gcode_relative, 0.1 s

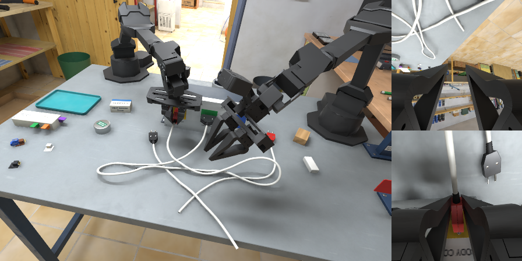R 382 -57 885, -26 -6 -96, 20 -98 1, 13. L 560 104 975, 50 -54 -67, 78 62 8, 28. Camera 879 166 1278, -75 -23 -62, -36 93 8

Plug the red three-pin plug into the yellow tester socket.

T1 G91 G1 X-1.5 Y-0.4 Z0.2 A0.0 B0.0 C0.0 S8.1
T2 G91 G1 X0.0 Y0.0 Z0.0 A0.0 B0.0 C0.0 S27.6
